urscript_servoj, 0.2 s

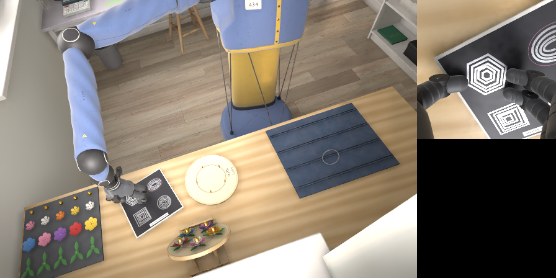R joints 98 60 -117 77 -71 9 17, 783 -661 797, -1 1 -100, 0 100 1, 51, tips 0 -38 161, 15 36 164, -15 36 163. Torso joints 660. Base. Camera 1193 -225 1848, -53 -7 -84, 7 99 -13
servoj([1.7064, 1.0558, -2.0387, 1.3361, -1.2466, 0.1536, 0.2911])
rq_move(169)
set_thumb([0.000, -0.038, 0.161])
set_index([0.015, 0.036, 0.164])
set_middle([-0.015, 0.036, 0.163])
set_torso([0.660])
set_base([0.000, 0.000, 0.0000])

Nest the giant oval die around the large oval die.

servoj([1.7140, 1.0579, -2.0355, 1.3386, -1.2567, 0.1540, 0.2899])
set_thumb([0.000, -0.038, 0.162])
set_base([0.000, 0.000, -0.0002])
